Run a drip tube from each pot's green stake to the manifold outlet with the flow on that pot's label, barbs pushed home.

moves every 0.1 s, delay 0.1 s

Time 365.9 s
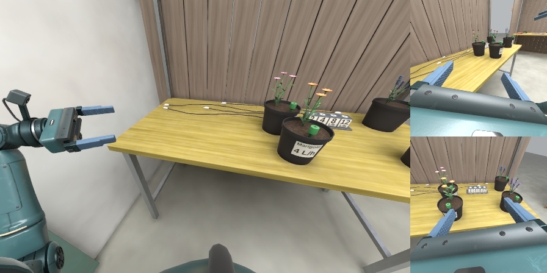C536 R615515286538529588591472470110e628547192 L437549331589507545542527413110e406605265

hold
R500498500 L500498500
R500493500e500493500 L500493500e500493500
R500487500e499486499 L500487500e501486499
R500481500e499480499 L500481500e501480499
R500476500e501477502 L500476500e499477501
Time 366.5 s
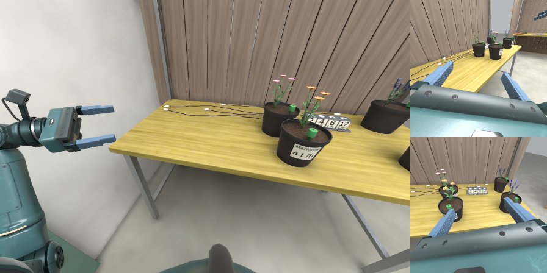C536 R614515286538529588591472470110e628547193 L437549331589507545542527413110e406605265

R500472500e503475505 L500473500e497475503
R500475500e502477503 L500475500e498477502
R500479500e500479500 L500479500e500479500
R500480500e499480499 L500480500e501480499
R500478500e500479500 L500478500e500479500
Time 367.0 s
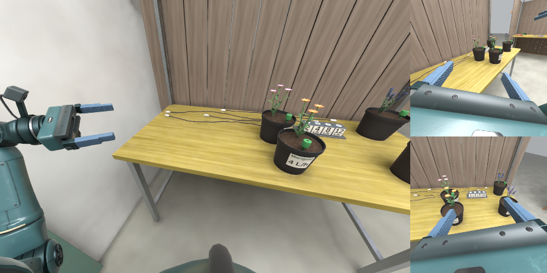C536 R615514286538529588591472470110e629547194 L437548331589507545542526413110e406604266

R500479500e500479500 L500478500e500479500
R500480500e500479499 L500480500e500479500
R500480500e500480499 L500481500e500480499
R500480500e500480500 L500480500e500480499
R500480500e500479500 L500479500e500479500
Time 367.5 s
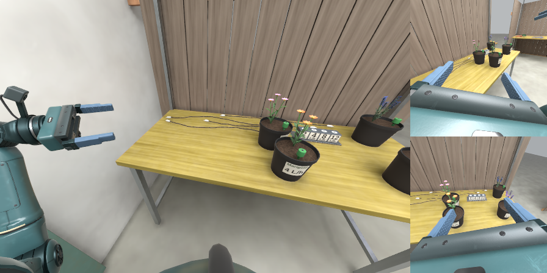C536 R615514286538529588591472470110e629547194 L437548331589507545542526413110e406604266

R500481500e499479499 L500480500e501480500
R500484500e498481495 L500484500e503482498
R500490500e497487494 L500491500e503488497
hold
hold
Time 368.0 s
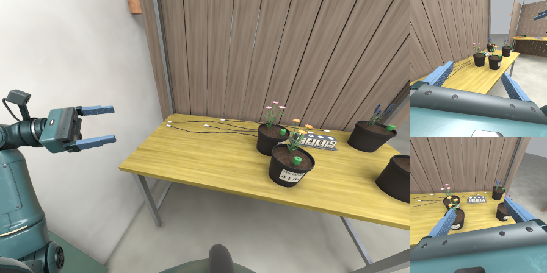C536 R615516286538529588591472470110e628547192 L437550331589507545542527413110e407605265

hold
hold
hold
R497498505499498500460 L501502501502500502460
R493496512499494500460 L502505503504500505460
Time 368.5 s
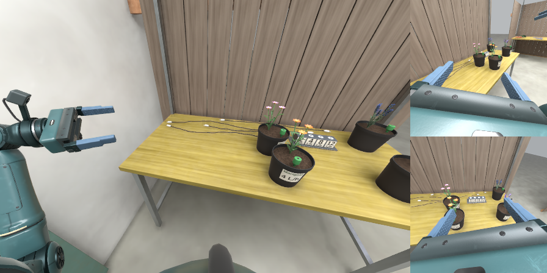C536 R614515287537529588591472471109e629547193 L437550331589507545542528413108e407605265

R489493522498490500460 L503509505506499508460
R485491529497486500460 L504512507509499511460
R481491534497483500460 L505514509511499514460
R479491537497482500460 L506516509511500515460
R477492538497481501460 L506516509511500515460
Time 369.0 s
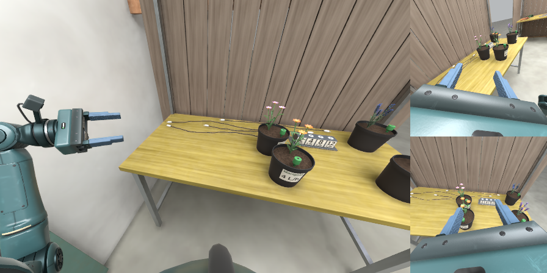C536 R606511302513534593596472497063e634542209 L439556335586519548534550420062e406605265

R477494538498481502467 L505516509511501515468
R477497537499481502500 L504515509511501516500
R476499536500481503500 L504515508511501516500
R476501535500482504500 L505515508510502516500
R476503535501482504500 L504515508510503516500
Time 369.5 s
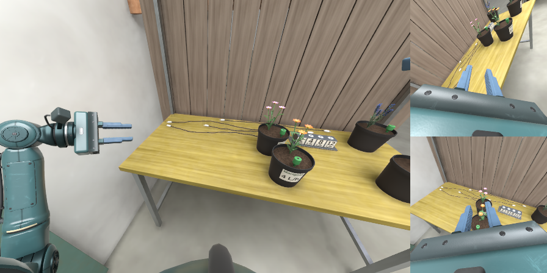C536 R593510322479536591592477531030e636540228 L442565339579534551514572432030e404604264

R475506535502482505500 L504515509510503515500
R475509534503482506500 L504516508510503515500
R474511533504483507500 L504515508510503516500
R473514532505484508500e496506522 L503515508509504516500
R472519530506484509500e496508520 L503514508509505516500
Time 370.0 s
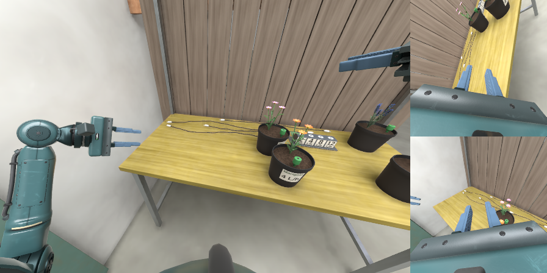C536 R579515341447527580580484558030e635543242 L444573344571546553486583446030e402603264

R472523528507485509500 L502514508508505516500
R471529526507487510500 L503515507508505516500
R471532523508490511500 L502515507508505516500
R472536518509493512500 L502514507508506516500
R473539514509496513500 L502513507507506517500
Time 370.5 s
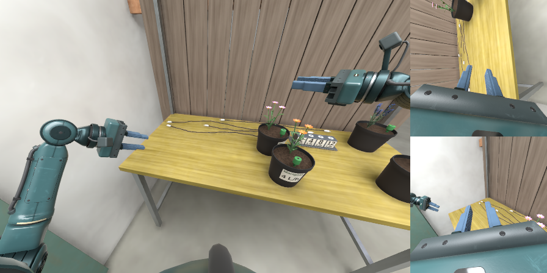C536 R563531354427504569568489572030e631554252 L445581348560558554456581462030e399600265

R474541509509500513500 L502514507507507517500e498495505
R475542506508504512500 L502514507507507516500
R478544504506507512500 L502514507506507516500
R481544503504510512500 L501513507505508516500
R487543503502513510500 L501513507505508516500
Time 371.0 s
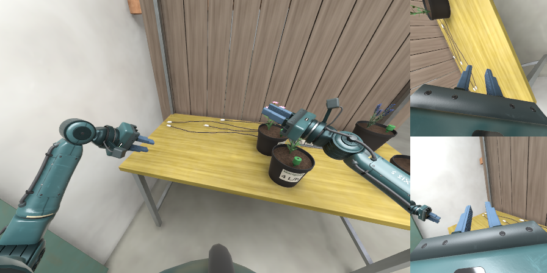C536 R551554358435479574576496565030e621583253 L446588352548569554429567478030e397597268

R491540503501515509500 L501513506505508516500
R495536502500517508500 L501513506505509516500
R499532501499518507500 L501512506504509516500
R502528500498518506500 L501512506504509516500
R504526498497518505500 L501512506503509517500
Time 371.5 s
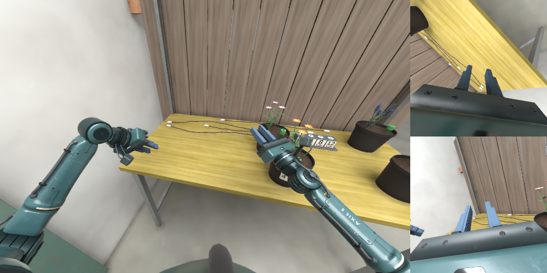C536 R549573358465473590592508539030e604604246 L447595355535577553410543497030e396593271

R505523496496518504500 L500512506502509516500
R505521495496516504500e479516490 L500511506502509515500
R503513497497510503500e485511493 L500507503502506509500
Re494504498 L500502501501502503500
hold
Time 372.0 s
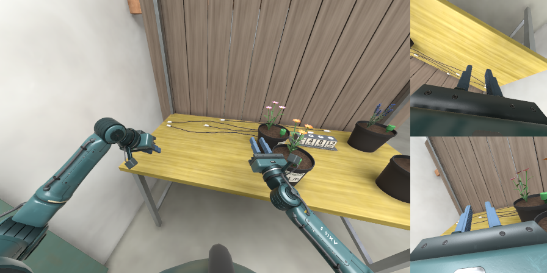C536 R551581357487477596597515517030e596611242 L447600357525582552403523509030e396591274

hold
R503505499496506502500 L501505502500504507500
R505511498492513504500 L501509505501509513500
R505512499490515504500 L501511506501511516500
R505511501488514504500 L500511505500510516500
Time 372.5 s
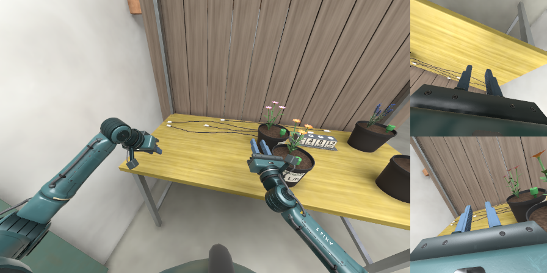C536 R553585356502485599598520501030e593612243 L447603359517585551402508520030e397589277

R505510501487513504500 L500510505500510515500
R505510501487513504500 L500510505499511515500
R505509500487513504500 L500511505499511516500
R505509500487513504500 L501510506499511516500
R505509499486513504500 L501509505498511515500
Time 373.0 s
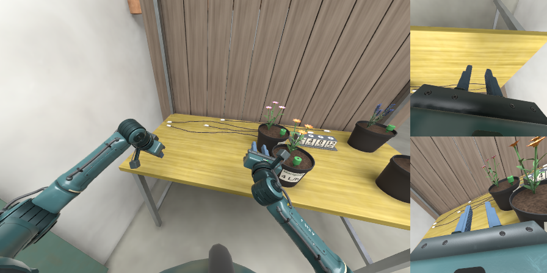C536 R555590356527510596593523472030e583614250 L448609362501588547410481539030e400586283

R505509499486513504500 L500509505497511515500
R505509499486513504500 L500509505497511515500
R505509498486512504500 L500509504496511515500
R505508497486512504500 L500509504496511514500
R505508497486512504500 L501508505496512514500
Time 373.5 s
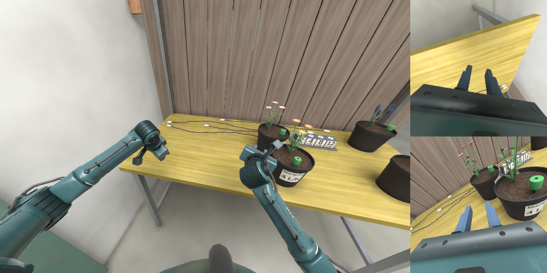C536 R558595355546536581582519446030e570614259 L448613364486589543428461558030e404583289

R504508497485511505500 L500508505495512514500
R504508497485511505500 L500508505494511514500
R503508497485511505500 L501508504494511514500
R503508497486511505500 L500507504494511514500
R503506497487510505500 L501507504493511514500
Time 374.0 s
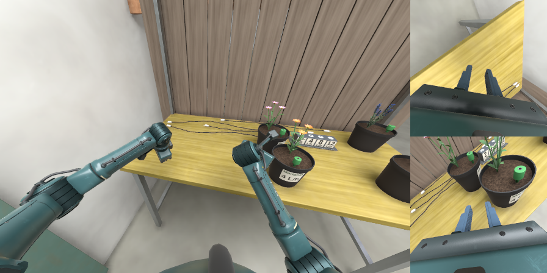C536 R560599354556560557567508426030e559609269 L448618367472588538454453576030e410580294

R503506497488509505500e479490513 L501507504493511514500
R501505498490506504500e479493508 L501506504493511513500
R500503498494504503500e484495505 L500506504492511513500
R500501499497502501500 L501507503491510513500
L502506504491510513500
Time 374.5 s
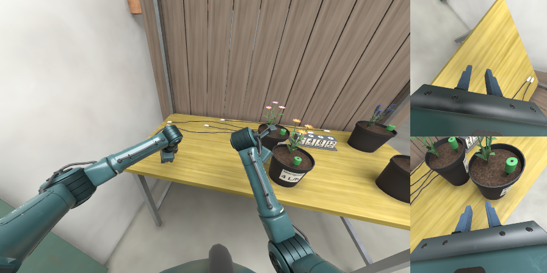C536 R561601352557571541558500419030e551606273 L448621369457584532483458589030e417578300

L501506504490510513500
L501505504490510512500
L501505503490510512500
L502505504489510512500
L502505504489510512500
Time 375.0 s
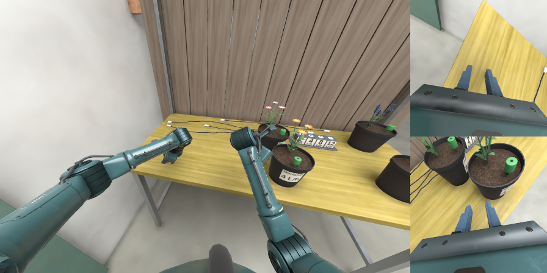C536 R561601353557571541559500419030e551606273 L449624371443578525508475597030e427575304

L502504504489509511500
L502504503489509510500
L502504503489508509500
L501502502492506507500
L501501501495503505500
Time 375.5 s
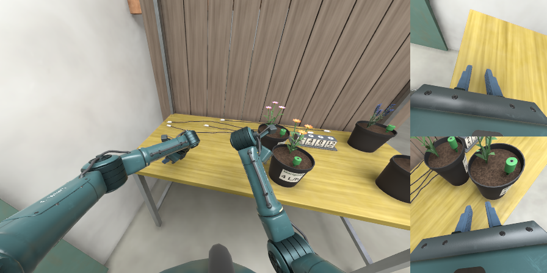C536 R561601352557571541559500419030e551606273 L450626373433572520526497597030e437573307

hold
hold
L500500500500501500500
hold
L500501500500500500500
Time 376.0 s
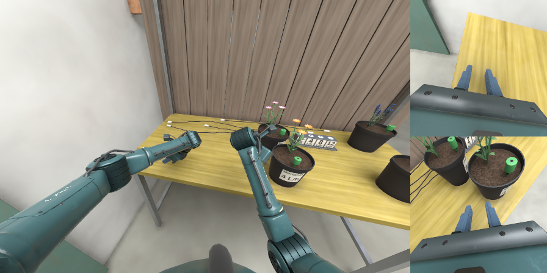C536 R561601353557571541559500419030e551606273 L450626373432571519527500596030e438573307

hold
hold
hold
B504502499
B512507497
B521512495
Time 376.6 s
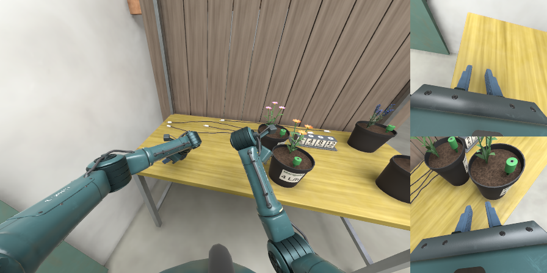C535 R560601353557571542559500419030e551606274 L450626373432571519527500596030e438573308

B529517494
B536521492
B542525491
B548528489
B553530488
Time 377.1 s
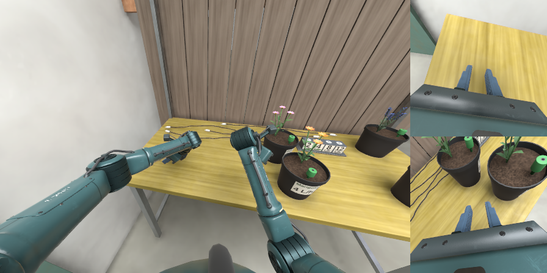C536 R561601353557571541559500419030e551606274 L450626373432571519527500596030e438573307

B557532487
B559534487
B560535487
B560534487
B559533487
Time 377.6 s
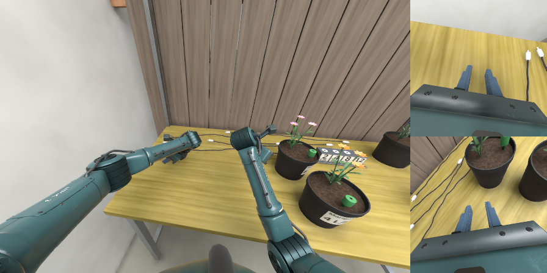C536 R561601353557571541559500419030e551606273 L450627373432571519527500596030e438573307

B556532487
B552530488
B547527489
B542524490
B535520492
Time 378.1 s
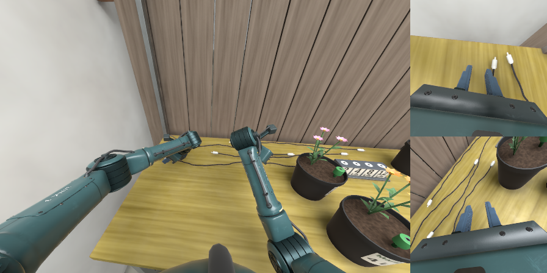C536 R561601352557571541559500419030e551606273 L450627373432571519527500596030e438573307

B528516494
B519511496
B511507497
hold
hold
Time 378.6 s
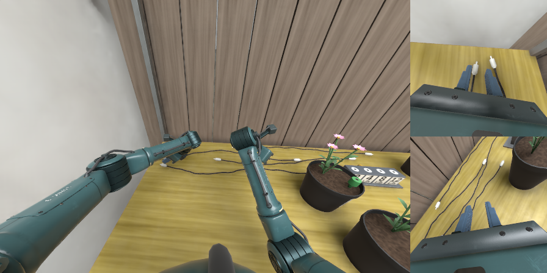C536 R561601352557571541559500419030e551606273 L450627373432571519527500596030e438573307

hold
hold
hold
L496508499
L492516498500501500500
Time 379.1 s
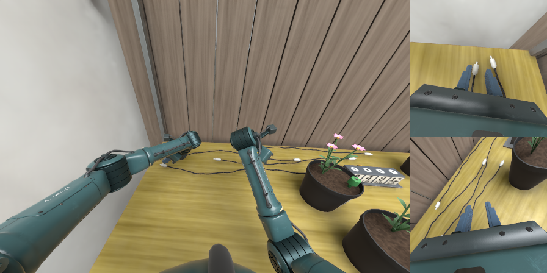C536 R561601353557571541559500419030e551606273 L449628373432571519527500596030e438574307

L489523499
L491523500
L495518500
L498510500
L500504500
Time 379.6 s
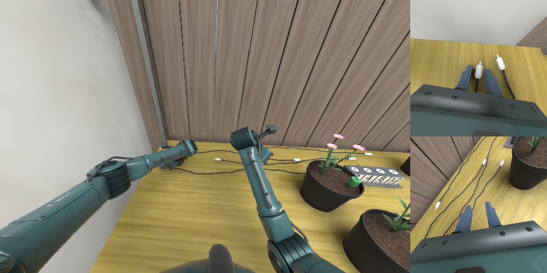C536 R561601352557571541559500419030e551606273 L446637372432571520528500596030e438578305

hold
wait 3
L499502500
L499504500
L500504500
hold
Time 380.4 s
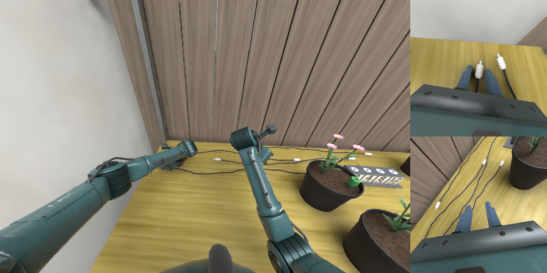C536 R561601353557571541559500419030e551606274 L445638373432570520528500596030e438578305

hold
hold
hold
L500503500500500499469
L500502500
hold
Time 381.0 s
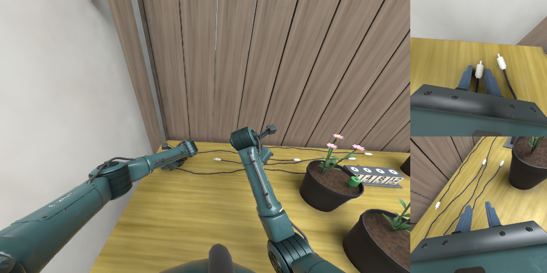C536 R561601353557571541559500419030e551606273 L446638372432570520528500596019e438578305

L499501501
hold
hold
hold
hold
L501496499
